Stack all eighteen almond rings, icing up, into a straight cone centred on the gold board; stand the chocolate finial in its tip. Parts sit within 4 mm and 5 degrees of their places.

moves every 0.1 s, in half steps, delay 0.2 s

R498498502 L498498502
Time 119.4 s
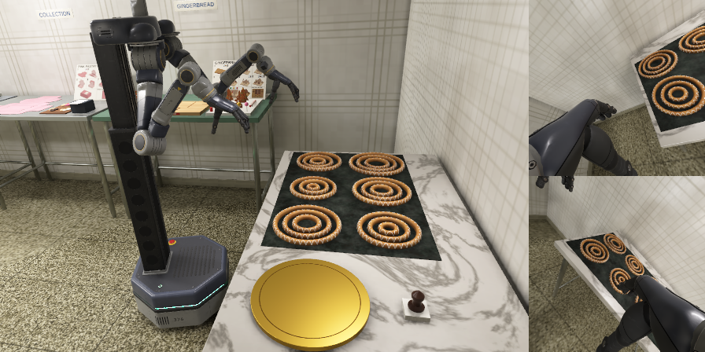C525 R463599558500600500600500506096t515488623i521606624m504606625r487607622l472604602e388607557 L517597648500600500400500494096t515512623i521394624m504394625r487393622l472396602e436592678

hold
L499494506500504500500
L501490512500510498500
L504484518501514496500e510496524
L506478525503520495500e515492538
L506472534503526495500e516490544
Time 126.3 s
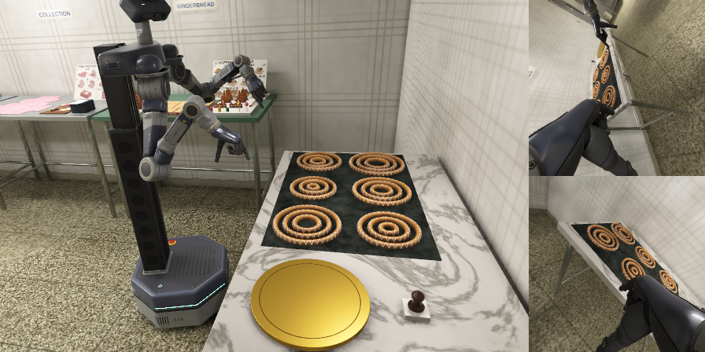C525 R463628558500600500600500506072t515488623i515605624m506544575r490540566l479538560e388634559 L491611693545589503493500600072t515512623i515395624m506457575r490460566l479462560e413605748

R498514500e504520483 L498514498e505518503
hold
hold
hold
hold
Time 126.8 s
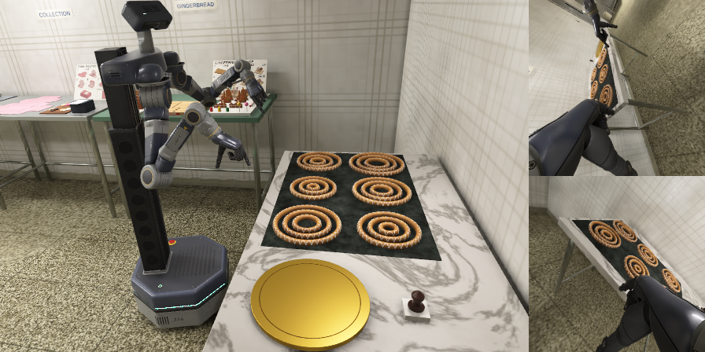C525 R463633558500600500600500506072t515488623i515605624m506544575r490540566l479538560e389641556 L491616693545589503493500600072t515512623i515395624m506457575r490460566l479462560e414611749

hold
B503500499
B511498495
B522497490
L506502499500500500500 B532495485
B541493481
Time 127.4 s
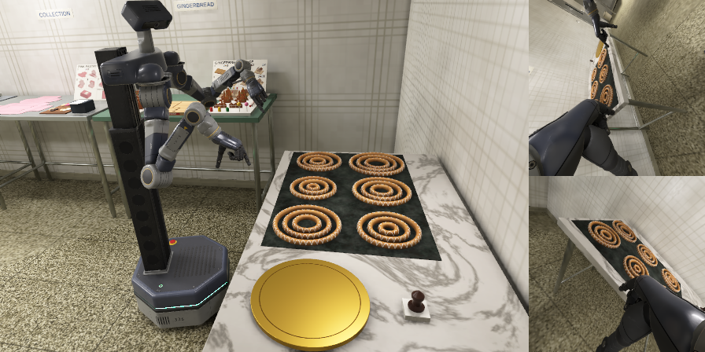C525 R463632557500600500600500505072t515488623i515605624m506544575r490540566l479538560e390641556 L492616693545589503494500600072t515512623i515395624m506457575r490460566l479462560e417611749

B548492478
B553492476
B555491475
B555491475
B552492476
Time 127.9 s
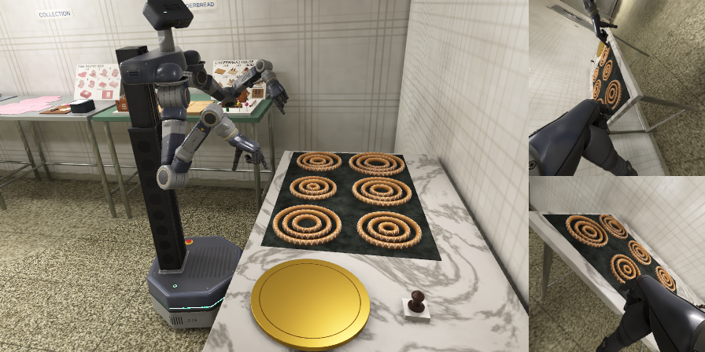C525 R481633548500600500600500498072t515488623i515605624m506544575r490540566l479538560e407641552 L520616681545589499501500600072t515512623i515395624m506457575r490460566l479462560e448611742

B548492477
B542493480
B534495484
B524497489
B513498494
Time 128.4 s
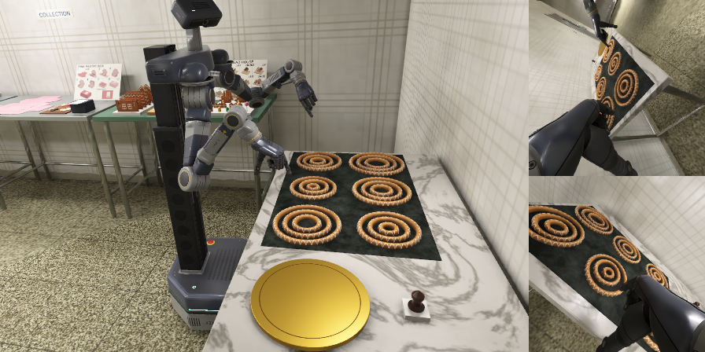C525 R501633535500600500599500489072t515488623i515605624m506544575r490540566l479538560e427641546 L552616663545589496510500599072t515512623i515395624m506457575r490460566l479462560e485611731

hold
B500500500
B501500500
B503500499
B504499498
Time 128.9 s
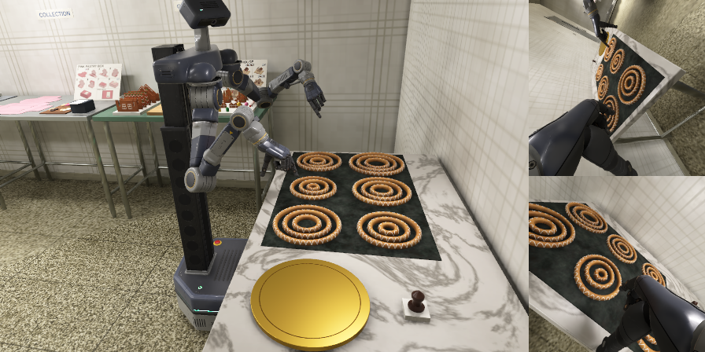C525 R505633531500600500599500487072t515488623i515605624m506544575r490540566l479538560e432641545 L558616659545589495512500599072t515512623i515395624m506457575r490460566l479462560e493611728

B505499498
B505499498
B506499497
B507499497
B507499497
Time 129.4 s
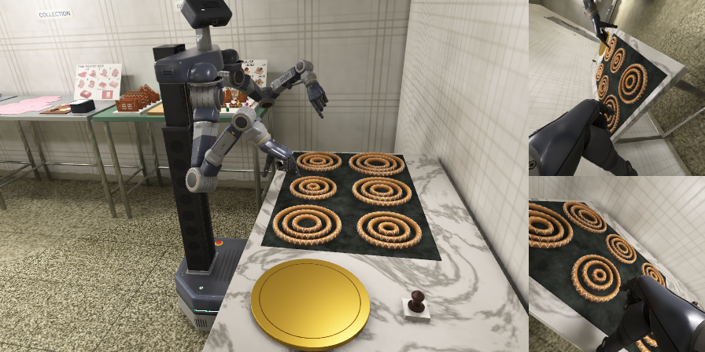C525 R507633530500600500599500486072t515488623i515605624m506544575r490540566l479538560e434641544 L561616657545589494513500599072t515512623i515395624m506457575r490460566l479462560e496611727

B508499496
B509499496
B509499496
B509499495
B510499495
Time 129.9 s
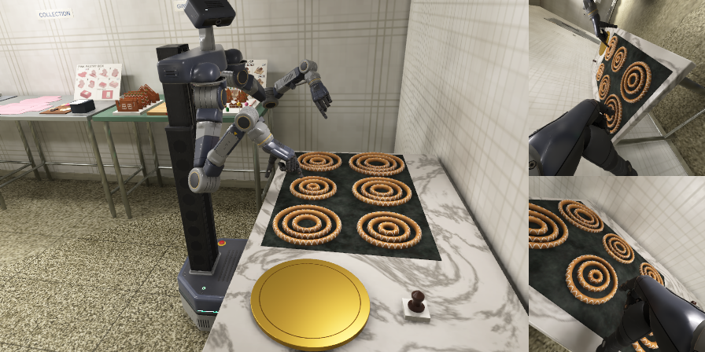C525 R509633528500600500599500485072t515488623i515605624m506544575r490540566l479538560e436641542 L565616655545589494514500599072t515512623i515395624m506457575r490460566l479462560e502611725

B510498496
B510498496
B511499495
B511499495
B511498495
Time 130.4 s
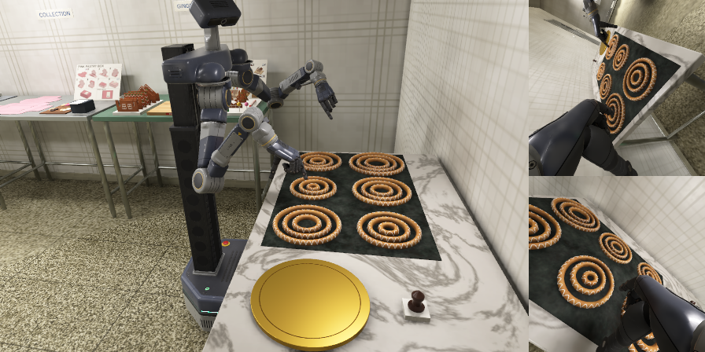C525 R513633525500600500599500483072t515488623i515605624m506544575r490540566l479538560e440641541 L571616651545589493516500599072t515512623i515395624m506457575r490460566l479462560e509611722

B510498495
B510499495
B510499495
B510498496
B509498496
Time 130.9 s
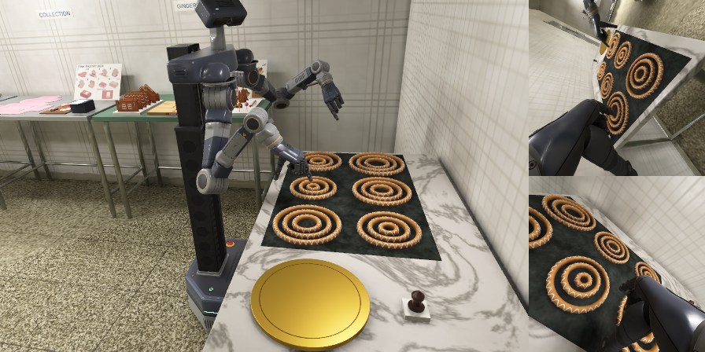C525 R516633522500600500598500481072t515488623i515605624m506544575r490540566l479538560e444641539 L577616646545589492518500598072t515512623i515395624m506457575r490460566l479462560e516611719

B508499496
B508499496
B507499497
B507499497
B506499497
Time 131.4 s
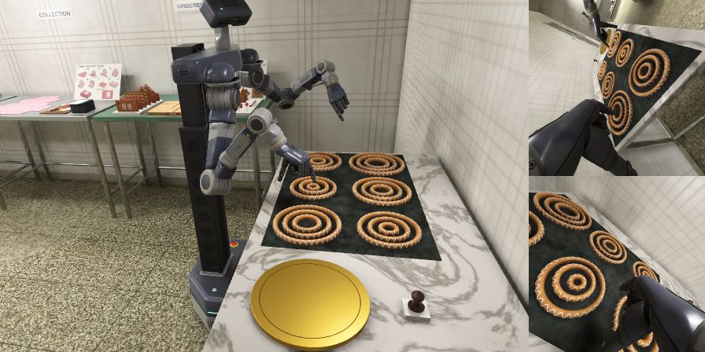C525 R519633519500600500598500480072t515488623i515605624m506544575r490540566l479538560e448641537 L582616643544589491519500598072t515512623i515395624m506457575r490460566l479462560e522611716

B505499498
B504500498
B504500498
hold
B501500500
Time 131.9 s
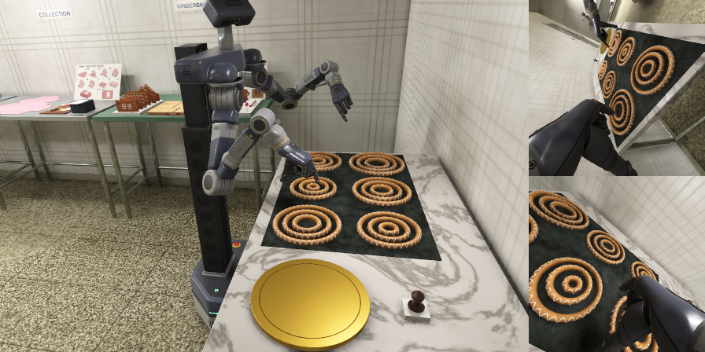C525 R521633517500600500598500479072t515488623i515605624m506544575r490540566l479538560e450641536 L585616640544589491521500598072t515512623i515395624m506457575r490460566l479462560e526611715

hold
hold
hold
hold
hold
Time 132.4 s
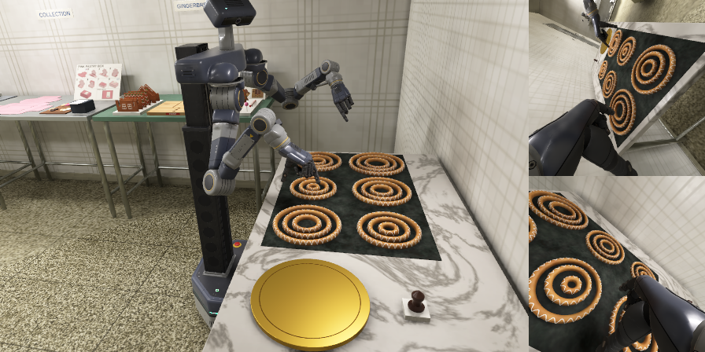C525 R522633517500600500598500479072t515488623i515605624m506544575r490540566l479538560e450641536 L586616640544589491521500598072t515512623i515395624m506457575r490460566l479462560e527611714

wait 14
R507502505500496500500t500506501i500489501 L504502499t500494501i500511501
R521504510500492500500t500512501i500484501 L509506496500500502500t500488501i500516501
R535506517500484500500t500512501i500485501 L517512492501500506500t500488501i500515501
R546508522500478500500t500513500i500487500 L524516488501500506500t500487500i500513500
R558510530500472500500t500512500i500487500 L525520482502500508500t500488500i500513500
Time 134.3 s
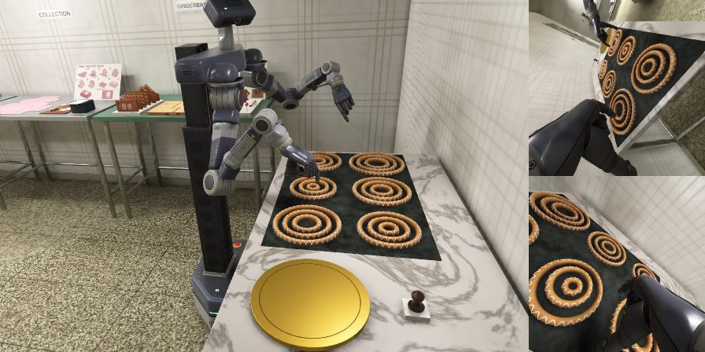C525 R524633518500600500598500482059t515494624i515594625m506544575r490540566l479538560e451640535 L587617640544589491521500598059t515506624i515406625m506457575r490460566l479462560e528611714

R563510533500468498500t500513500i500488500 L524522478502500510500t500487500i500512500
R561508535500464498500t500512500i500488500 L522520479502500510500t500488500i500512500
R557506534500464498500t500511500i500489500 L517518478502500510500t500489500i500511500
R555506535502464498500t500509500i500495500 L516518478502500510500t500491500i500505500
R555506535502464498500t500509500i500496500 L514518478502500510500t500491500i500504500
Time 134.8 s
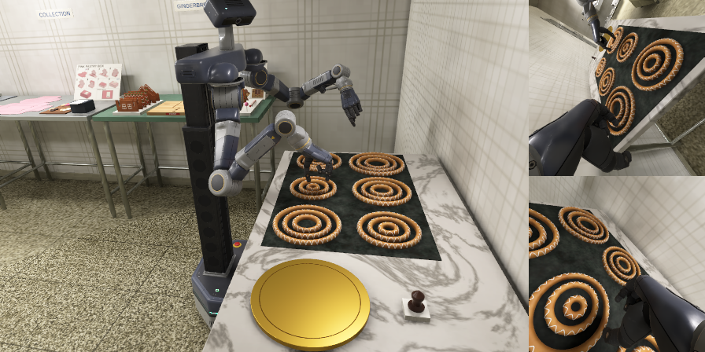C525 R538636525499600500600501506032t515512624i515576625m506544574r490540566l479538560e458636526 L593622635537593492521500598032t515488624i515424625m506457575r490460566l479462560e534609709

R555506535500464498500t500501500i500496500l500501499e543472465 L513516477502500508500t500499500i500504500l500499499
R553504533500466500500t501504499i501491498m500500497r500500497l500501498 L513516477502500508500t500496499i501509498m500500497r500500497l500499498
R551504534500466500500t500501500i500499500m501500500r499500500l500501500 L511518477502500510500t500499500i500501500m500499500r500500499l500499500
R553504533502464498500t500505499i500497499m500500499r500500499l501500500 L511518477502500510500t500495499i500503499m500500499l501500500
R553504533502464498500t499502501i499504501m500500502r500500502l500500501 L511516477502500510500t500498500i499496501m500500502r500500501l500500501
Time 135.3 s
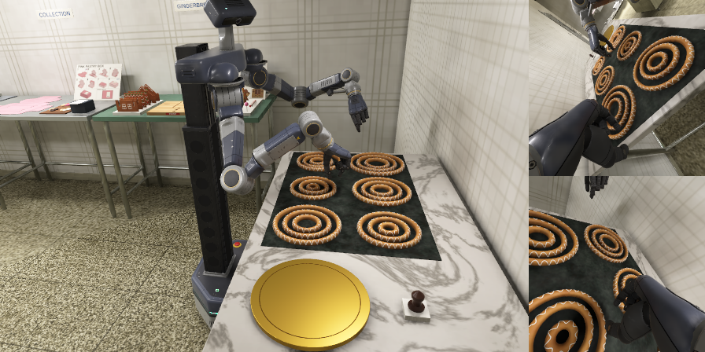C525 R554638535499600500592501539016t515523624i515566625m506544574r490540566l479539559e470629516 L598628629528596494521500598016t515477624i515434625m506457574r490460566l479461559e540607702

R553504533500466498500t500502500i500499500m500500501r500500501 L513516477502500510500t500498500i500501500m500500501
R551506536500466498500i500503500m500500501 L513518477500500510500t500495499i500505499m500500498r500499498l500500498
R553506535502464498500i500502500 L514518478500500510500t500500501i500498500m500500501r500500501l501500500
R555506535502464500500 L514518478502500510500t500501501m500500501r500500501
R555506535500464500500 L514518478502500510500
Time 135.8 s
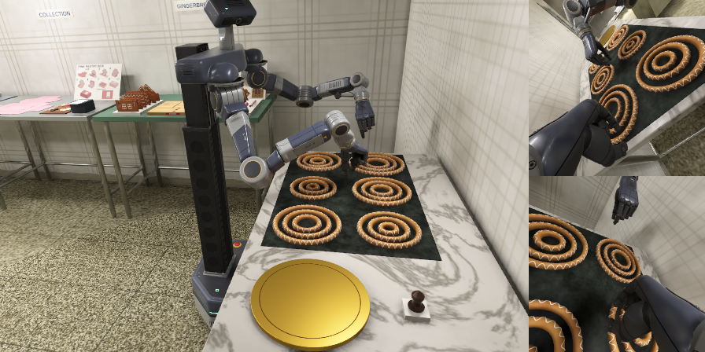C525 R569639544499600500574501568011t515527624i516564625m507543574r490540566l478539560e486621513 L601633622518598497521500598011t515473624i516436625m506457574r490460566l478461559e546605695

R557506534500466498500 L516520478502500510500
R559508534500466498500 L517522478502500510500
R559512534500466498500 L522524479502500508500
R561514533500468498500 L525524482502500508500
R554514529500474498500 L523522484502500508500
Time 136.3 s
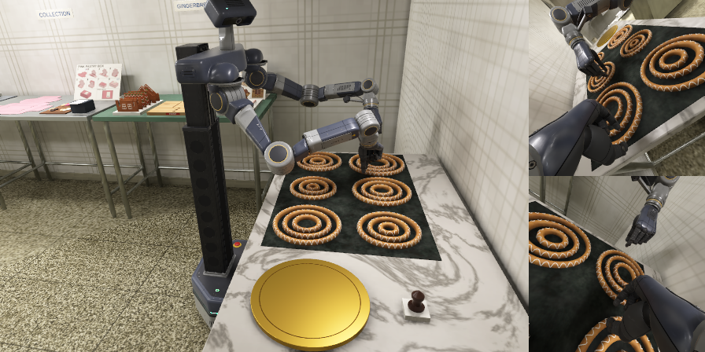C525 R587642554499600500543500590012t515528624i516566625m506544574r490540566l478539560e506611518 L606640615506600499521500598012t515473625i516434625m506457574r490460566l479461559e551602685

R542512521500480498500 L518518490
R525506513500488498500 L511512495500500502500
R510502508500494500500 L506504499
R500500502 L500500498
hold
